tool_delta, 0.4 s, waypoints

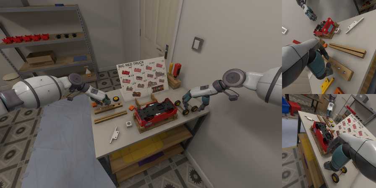R 311 502 460, 0 100 0, -90 0 44, 48, tips 21 24 153, 34 92 154, 9 92 155. L -269 602 579, 11 97 24, -99 8 14, 5, tips 24 -40 134, 26 -77 136, 9 -54 93. Base. Camera 662, 0 66 76, 100 0 0

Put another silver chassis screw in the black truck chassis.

R500500500500500500501t500501500 L509509540499500500500t500500500i500500500m500500500 B500500500
